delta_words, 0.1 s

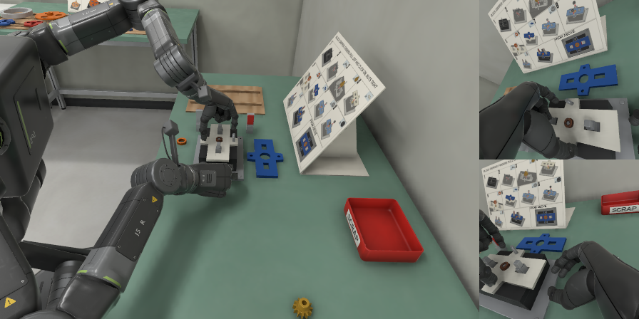R -36 512 597, 0 64 77, 100 0 0, 22, tips 15 27 124, 24 63 126, 6 64 126, -10 40 66, -21 39 60. L -36 466 715, 0 100 0, -83 0 -55, 54, tips 16 0 124, 15 -94 125, 6 -44 74, -10 -40 66, -21 -39 60. Base. Camera 557, 3 62 79, 100 -4 0

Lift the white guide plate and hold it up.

R right 0 close 6t500501499i500497500m500498499r500500501l500500500 L right 0t500500500i500500500m500500500r500500500l500500500 B500500500
